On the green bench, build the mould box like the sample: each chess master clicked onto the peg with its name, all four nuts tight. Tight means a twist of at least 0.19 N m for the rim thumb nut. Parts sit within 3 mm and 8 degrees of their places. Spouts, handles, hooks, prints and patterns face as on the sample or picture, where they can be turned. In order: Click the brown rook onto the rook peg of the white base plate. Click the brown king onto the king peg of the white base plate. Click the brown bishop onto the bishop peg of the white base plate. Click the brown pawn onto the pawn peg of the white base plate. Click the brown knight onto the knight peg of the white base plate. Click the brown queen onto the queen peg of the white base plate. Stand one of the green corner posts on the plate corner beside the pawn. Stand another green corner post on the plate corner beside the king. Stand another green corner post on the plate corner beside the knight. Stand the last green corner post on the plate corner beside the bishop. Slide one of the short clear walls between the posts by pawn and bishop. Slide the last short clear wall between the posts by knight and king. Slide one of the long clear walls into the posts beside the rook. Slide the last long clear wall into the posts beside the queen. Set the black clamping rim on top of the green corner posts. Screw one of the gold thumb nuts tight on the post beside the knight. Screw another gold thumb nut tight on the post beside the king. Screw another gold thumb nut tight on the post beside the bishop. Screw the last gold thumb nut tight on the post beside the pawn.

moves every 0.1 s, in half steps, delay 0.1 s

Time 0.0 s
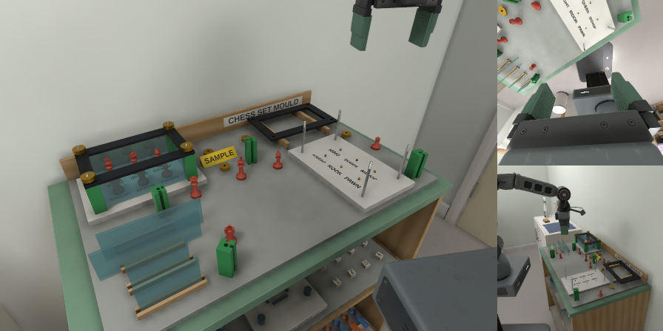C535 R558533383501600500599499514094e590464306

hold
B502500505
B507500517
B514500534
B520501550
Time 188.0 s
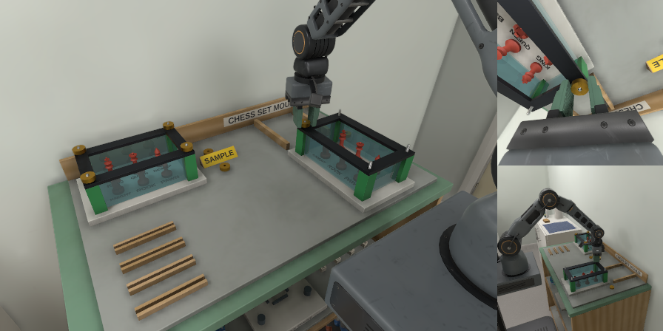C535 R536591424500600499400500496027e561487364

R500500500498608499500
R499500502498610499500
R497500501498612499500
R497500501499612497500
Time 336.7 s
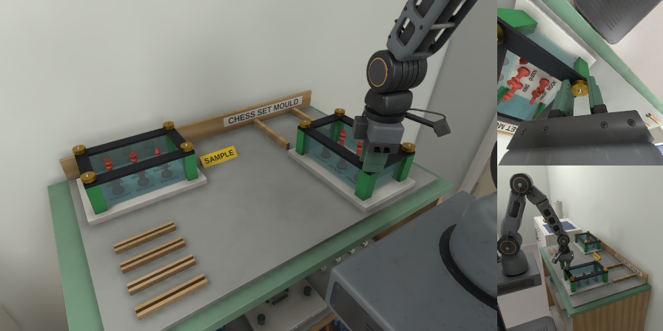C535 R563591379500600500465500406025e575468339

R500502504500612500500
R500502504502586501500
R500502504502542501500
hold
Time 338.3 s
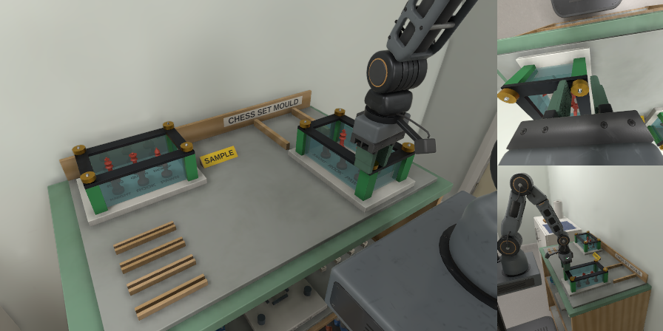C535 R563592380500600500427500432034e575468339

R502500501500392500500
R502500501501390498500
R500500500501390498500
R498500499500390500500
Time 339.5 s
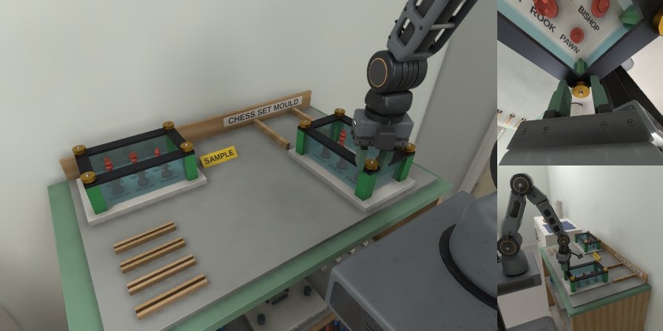C535 R563592380500600500599500511034e575468339

R500500500501388498500
R500500500500388500500
R500500500500390500500
R500500500501390498500
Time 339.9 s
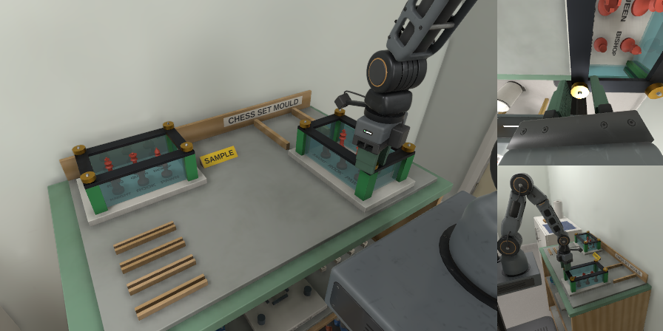C535 R563592380500600500558500581034e575468339

R500500500501390498500
R500500500500390500500
R500500500500390500500
R500500500500390500500
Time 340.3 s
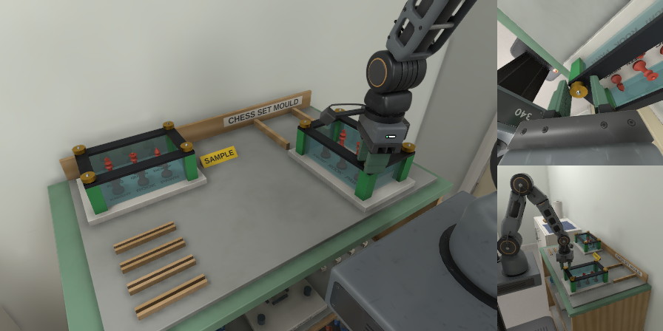C535 R563592380500600500479500598034e575468339

R500500500500390500500
R500500500500390500500
R500500500503390499500
R500500500503414499500
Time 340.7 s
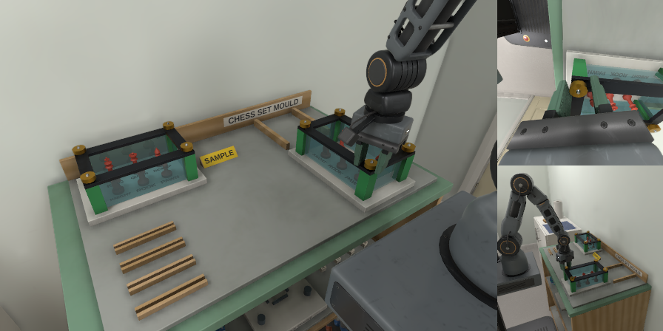C535 R563592380500600500413500550034e575468339

R500500500500458500500
hold
hold
hold
R500500500500500500495
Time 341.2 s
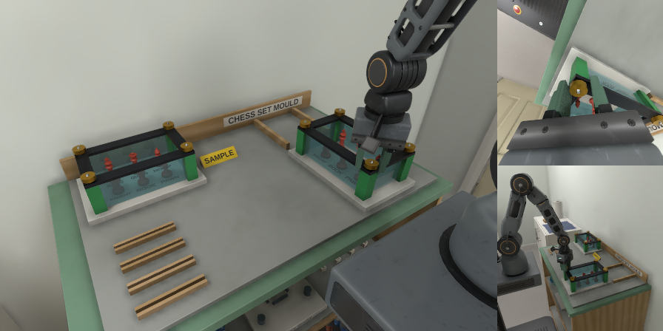C535 R563592380500600500406500533034e575468339

hold
R500500500500500500495
hold
R500500500500502500495
hold
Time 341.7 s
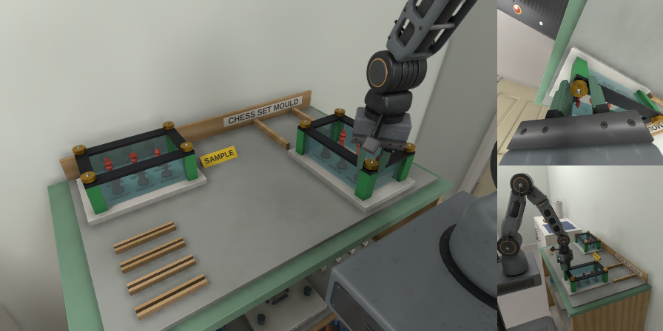C535 R563592380500600500406500533030e575468339

R500500500500500500495
hold
R497498501500500500495
hold
R497498501502500501495
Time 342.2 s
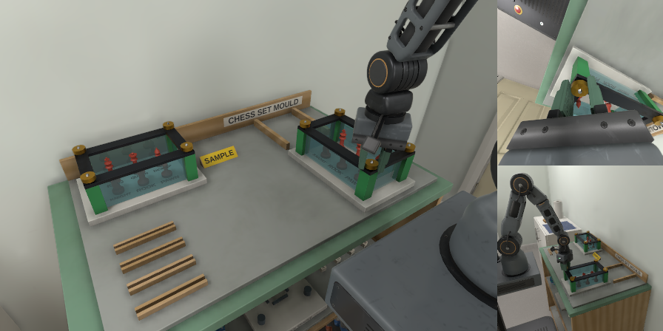C535 R563592380500600500406500533026e575468339

R497498501502500501504
R497498501499524502500
R497500501499564502500
R497500501500594500500
R496500502500604500504
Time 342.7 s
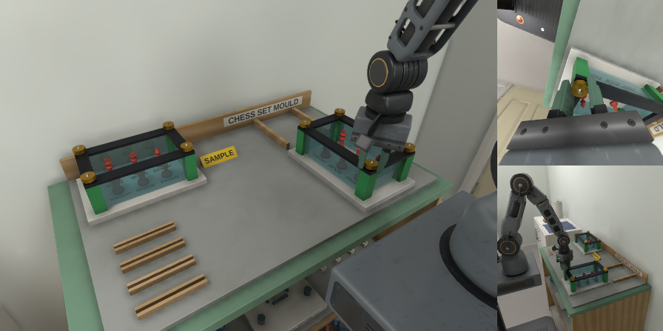C535 R563592380500600500419500559027e575468339

R496500502502606501504
R497500505502604501500
R497500505501602503504
R497500505501604503504
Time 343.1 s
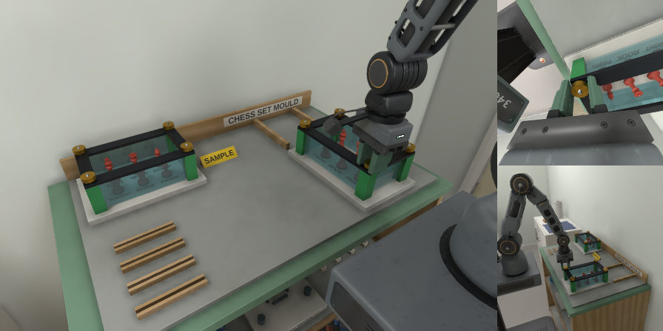C535 R563592379500600500482501598028e575468339

R497500505500606500504
R500498504500604500500
R500500504500602500504
R501500503500604500504
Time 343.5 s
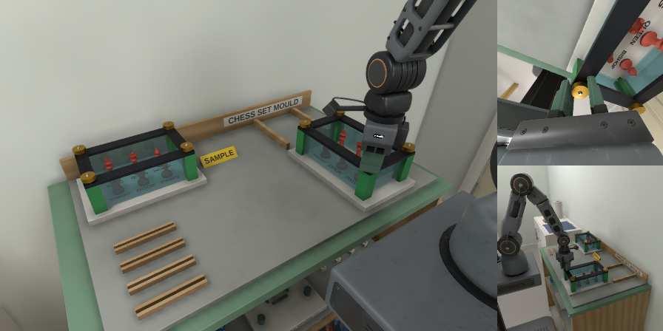C535 R563592379500600500555500583028e575468339

R501500503500606500504
R501500503500604500500
R500500500499602502504
R500500500499602502500
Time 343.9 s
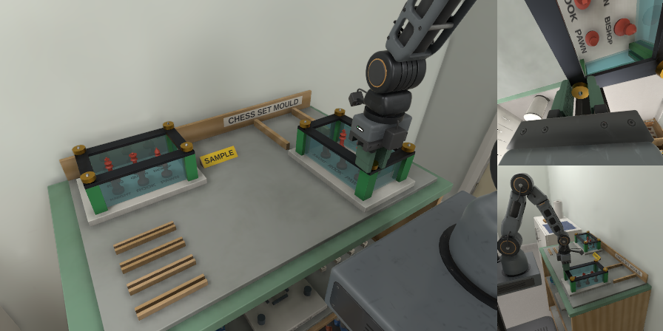C535 R563592380500600500598500521028e575468339

R498500499500604500504
R498500499500602500500
R497500498501578503504
R497500501502540501500
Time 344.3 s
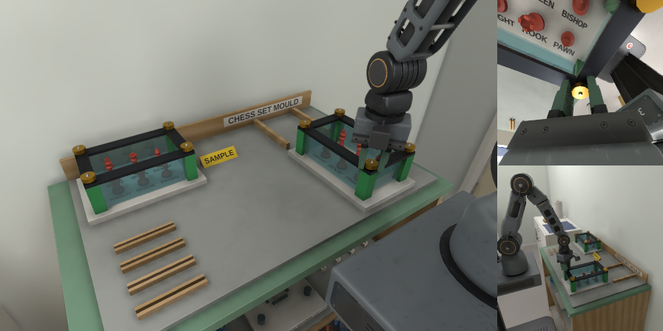C535 R563592380500600500587500450027e575468339

R496500502500514500500
hold
hold
hold
